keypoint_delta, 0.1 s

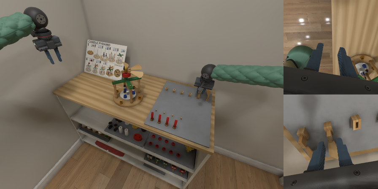R 421 575 709, 13 95 29, -91 0 41, 24. L -487 321 676, 0 100 0, 63 0 78, 31. Base. Head 11 40. Camera 642, 0 65 76, 100 0 0

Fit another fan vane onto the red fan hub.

R501508500499499501499499501 L500500500 B500500500
